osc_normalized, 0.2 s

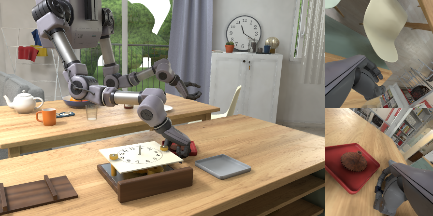R 621 -320 850, 0 0 -100, 88 48 0, 4, tips 14 32 108, 22 58 109, 5 44 69, -11 40 61, -27 38 56. L 558 308 998, 84 55 4, -3 -2 100, 17, tips 15 -31 124, 22 -62 125, 5 -63 125, -12 -63 121, -32 -64 109. Base. Camera 891 -1374 1301, -29 93 -23, 95 31 2

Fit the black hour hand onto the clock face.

[-0.001, 0.001, 0.090, 0.000, 0.000, 0.000, 1.00, 0.000, 0.000, 0.000, 0.000, 0.000, 0.000, 0.000, 0.000, -0.012, 0.000, 0.000, -0.011, 0.000, 0.000, 0.000, 0.000, 0.000, 0.000, 0.000, 0.000, 0.000, 0.66, 0.000, 0.000, 0.000, 0.000, 0.000, 0.000, 0.000, 0.000, 0.000, 0.000, 0.000, 0.000, 0.000, 0.000, 0.000, 0.000, 0.000, 0.000]
